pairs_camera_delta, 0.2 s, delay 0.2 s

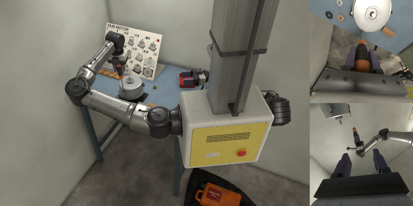R 160 -134 1445, -99 10 -4, 10 69 -72, 56. L -187 -182 1424, 4 72 69, 99 9 -15, 29. Base. Camera 1922, -4 -72 -69

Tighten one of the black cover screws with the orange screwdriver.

R: position x=+0 y=+0 z=+0 rotation rx=+0.1 ry=+0.0 rz=+0.0 | L: position x=+1 y=-2 z=-1 rotation rx=-2.2 ry=-38.5 rz=-37.3 grip=-5 | base forward=+0 left=+0 turn_left=+0.0
